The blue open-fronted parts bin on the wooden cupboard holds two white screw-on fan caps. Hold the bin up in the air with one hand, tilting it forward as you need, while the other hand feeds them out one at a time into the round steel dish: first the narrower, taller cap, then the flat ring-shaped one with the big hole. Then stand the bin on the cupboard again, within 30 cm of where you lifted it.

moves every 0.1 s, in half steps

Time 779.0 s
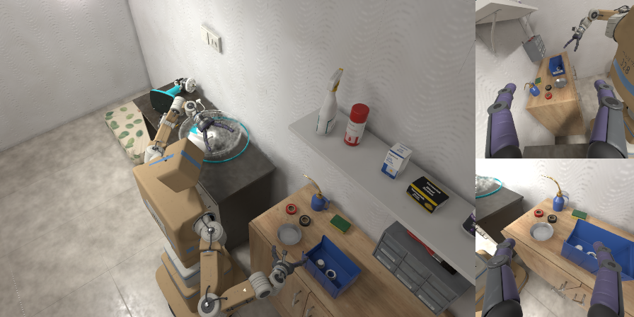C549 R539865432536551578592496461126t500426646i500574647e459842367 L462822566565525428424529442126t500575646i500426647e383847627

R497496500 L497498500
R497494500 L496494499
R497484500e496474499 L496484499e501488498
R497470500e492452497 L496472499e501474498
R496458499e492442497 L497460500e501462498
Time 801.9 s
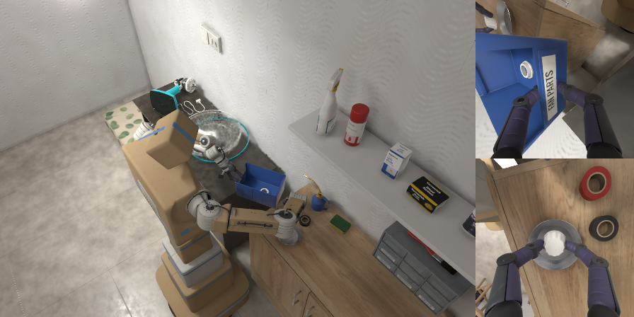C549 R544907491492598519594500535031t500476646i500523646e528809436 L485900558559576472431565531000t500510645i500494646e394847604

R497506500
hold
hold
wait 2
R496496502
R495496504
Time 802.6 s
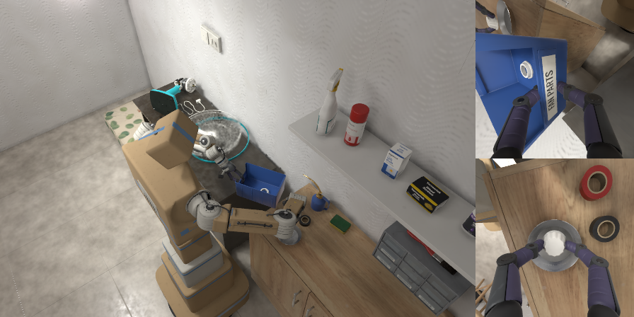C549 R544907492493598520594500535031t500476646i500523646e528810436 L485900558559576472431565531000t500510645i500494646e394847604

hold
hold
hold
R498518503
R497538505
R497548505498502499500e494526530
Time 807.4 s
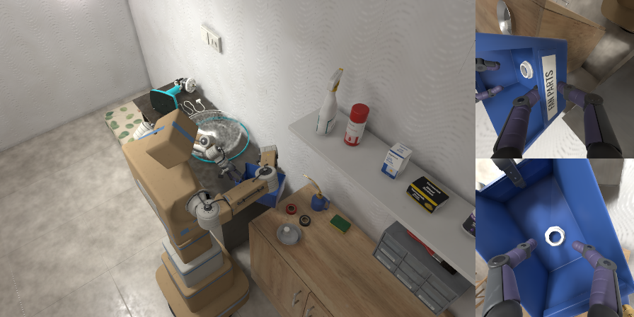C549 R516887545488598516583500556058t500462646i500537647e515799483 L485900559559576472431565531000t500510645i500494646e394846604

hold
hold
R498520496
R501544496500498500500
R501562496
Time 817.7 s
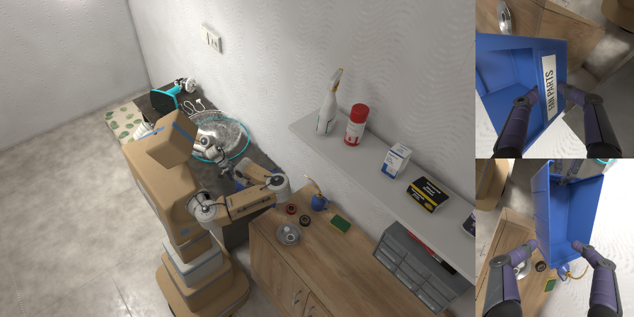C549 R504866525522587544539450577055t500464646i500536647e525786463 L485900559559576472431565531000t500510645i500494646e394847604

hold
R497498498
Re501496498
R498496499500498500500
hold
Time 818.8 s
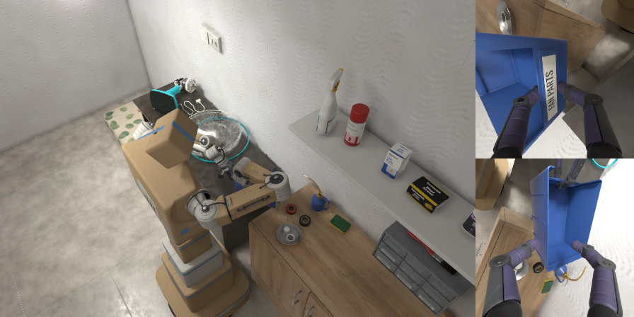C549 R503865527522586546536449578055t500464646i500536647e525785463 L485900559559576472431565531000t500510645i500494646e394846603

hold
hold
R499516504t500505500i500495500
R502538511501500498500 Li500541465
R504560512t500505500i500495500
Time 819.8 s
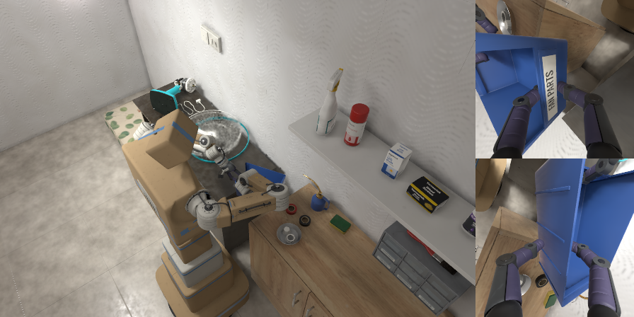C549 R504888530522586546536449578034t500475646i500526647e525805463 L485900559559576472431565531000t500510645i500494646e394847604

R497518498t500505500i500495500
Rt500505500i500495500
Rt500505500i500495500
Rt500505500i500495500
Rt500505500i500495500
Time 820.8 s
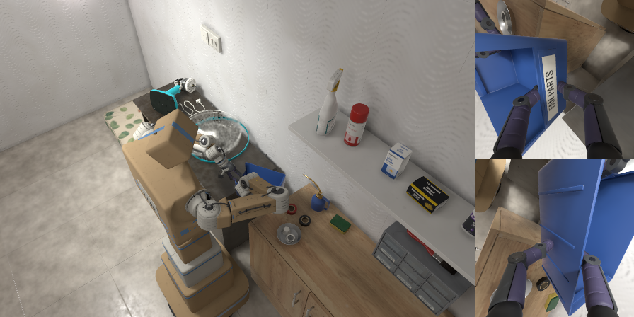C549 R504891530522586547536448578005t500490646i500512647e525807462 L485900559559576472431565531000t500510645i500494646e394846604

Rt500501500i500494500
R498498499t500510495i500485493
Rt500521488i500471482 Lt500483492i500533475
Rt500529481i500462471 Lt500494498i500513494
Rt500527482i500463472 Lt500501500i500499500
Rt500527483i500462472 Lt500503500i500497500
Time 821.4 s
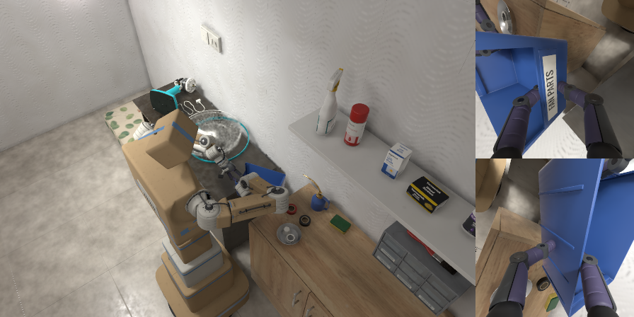C549 R504891529522586546536449578000t500494645i500508646e525807463 L485899559560575472431566531002t500512645i500493646e394846604

L498494499t500505500i500496500
L498478499t500518500i500481499
R499494494 L496458499t500527500i500473500
R505492476501502498500 L490438503t500516500i500480500e513470524
R509488453503506500500 L485422504t500504500e514462529
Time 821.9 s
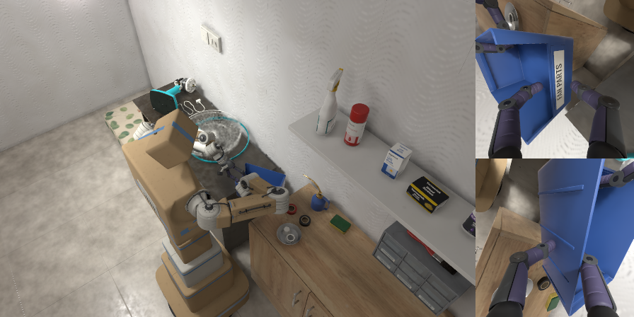C549 R504891528522586546537449578000t500494645i500508646e525807461 L484891559560575472432567531050t500536646i500469646e394843606

R515486427503508500500 L480420508500500500500e511458530
R520484409501510498500 L477424508498500499500
R523482399501512498500 L480436508
R523482399501512498500 L484458506500500500500
R527484399500512500500 L492476501
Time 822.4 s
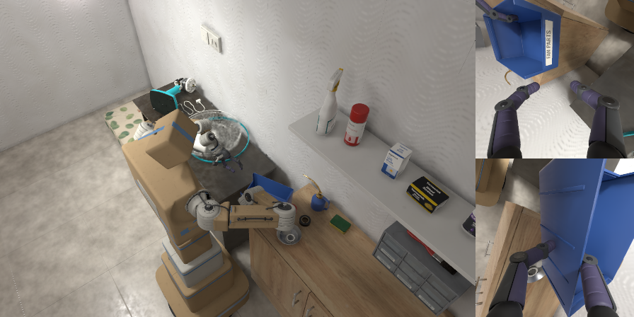C549 R510888505527586544544448574000t500494645i500508646e529805438 L480874561561574472433568530050t500534646i500467646e395834613

R530486399500512500500e483496358
R535488402501512498500e465494352
R537490403501512498500e445494353
R542490407501512498500e431492363
R546492410501512498500e425486381
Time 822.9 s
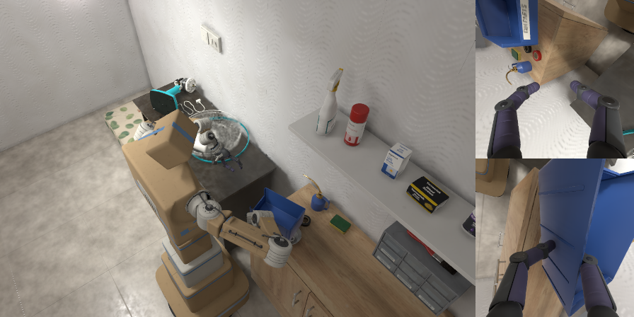C549 R520886478531586541552449569000t500494645i500508646e518803401 L480873561561574472433567531050t500534646i500467646e396834613

R552494409501512498500 L496498502
R557496413501512498500
R561498418502512497500
R566500421502512497500
R569502424502514497500
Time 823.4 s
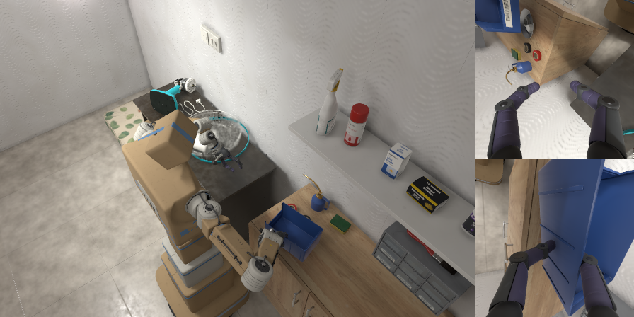C549 R537886455535586538559448562000t500494645i500508646e499799380 L479873561561574472433567531050t500534646i500467646e395834613

R572504426501514498500
R574506430501512498500
R577506432500512497500
R577506437500512497500
R577510440501512498500
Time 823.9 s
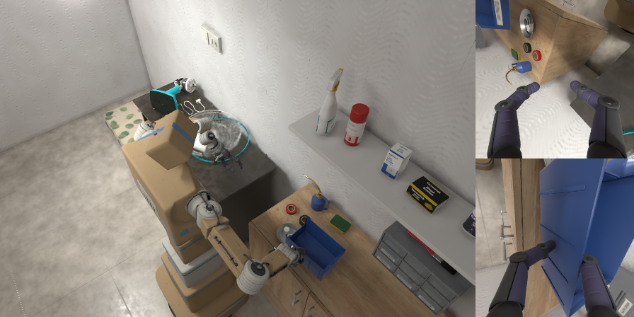C549 R558890436539586533566448555000t500494645i500508646e497799379 L480873561561574472433567531050t500534646i500467646e395834613

R578518442501512498500
R569530451500510497500
R546550466500508497500
R515560486t500526484i500461471
R500550497
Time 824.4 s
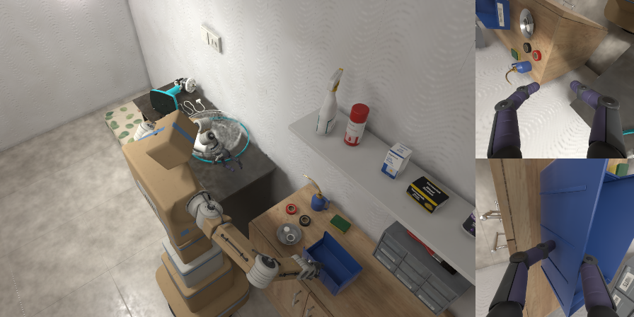C549 R573901425541586531570449550000t500494645i500508646e506802386 L480874561561574472433567531050t500534646i500467646e395834613

R496534499
R494524501
R494516501e514504515
R494506501e512504511
hold
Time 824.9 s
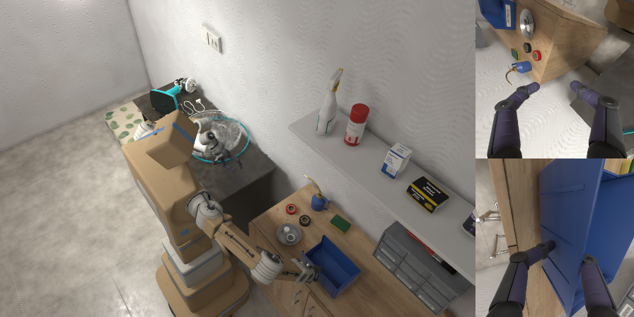C549 R573908425542586530570448550000t500494645i500508646e509805390 L479874561561574472433567531050t500534646i500467646e395834613

hold
R497496500
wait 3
L496498502
hold
hold
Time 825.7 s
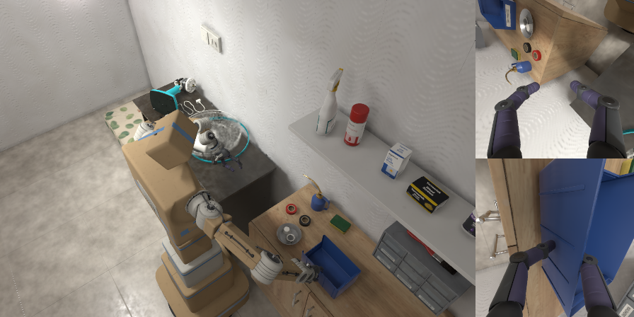C549 R573909425542586530570448550000t500494645i500508646e509805390 L479874561561574472433567531050t500534646i500467646e395834613

hold
R497498500t500514493i500478488
Rt500499500i500499500
Rt500498500i500502500
R497494500t500496500i500503500
R497474500t500490500i500509499
R496446499t500474500i500523499
R489418495t500470501i500529500
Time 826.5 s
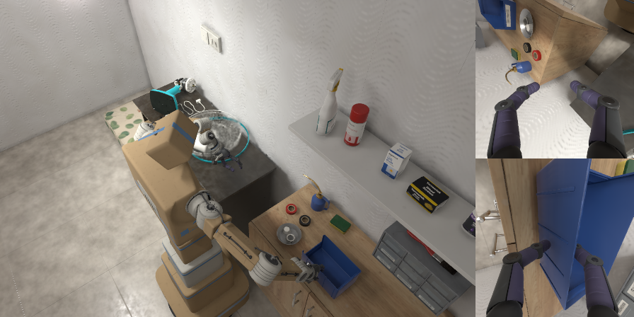C549 R573904425542585531569448550022t500480645i500519646e507803387 L480874561561574472433567531050t500534646i500467646e395834613

R483400490i500522500
R478396487499498502500t500491500i500511500
R477400484
R480418486500498500500
R484440491500498500500
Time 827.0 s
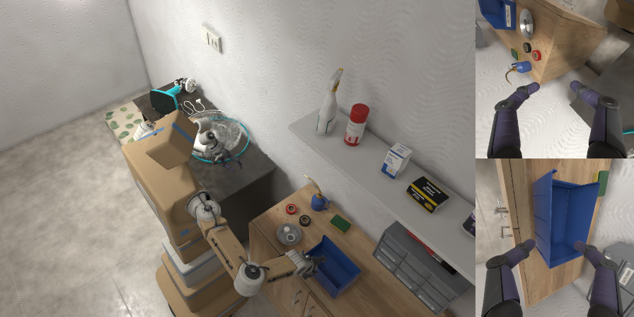C549 R568879421542585531569448551064t500459646i500540646e493798376 L479874561561574472433567531050t500534646i500467646e395834613

R491468496
R496488499
hold
hold
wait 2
R496496502
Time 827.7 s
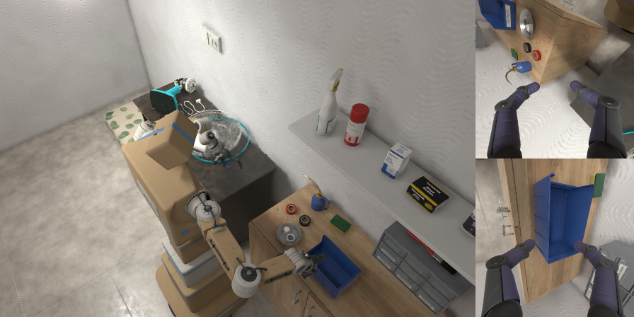C549 R567875421542585531569448551064t500459646i500540646e491798375 L479874561561574472433567531050t500534646i500467646e395834613

R497494505
hold
R497496500
hold
hold
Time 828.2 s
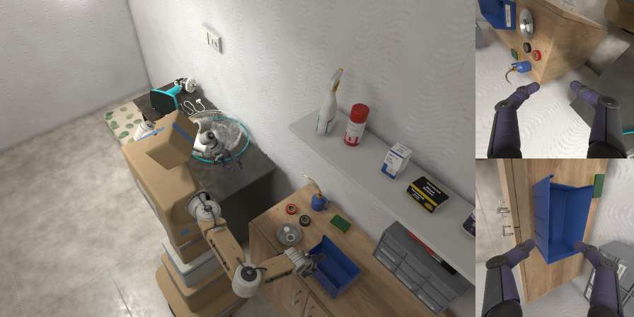C549 R567875421542585531569448551064t500459646i500540646e491798375 L479874561561574472433567531050t500534646i500467646e395834613

hold
hold
hold
hold
hold
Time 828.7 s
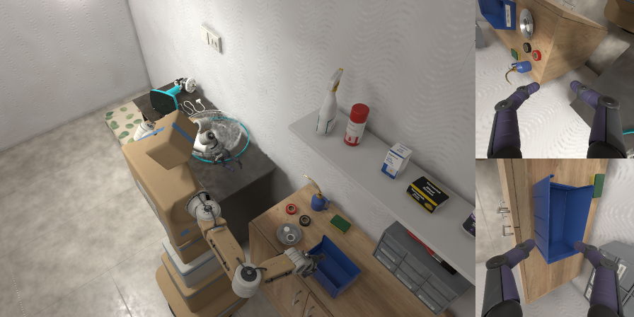C549 R567875421542585531569448551064t500459646i500540646e491798375 L479874561561574472433567531050t500534646i500467646e395834613

done
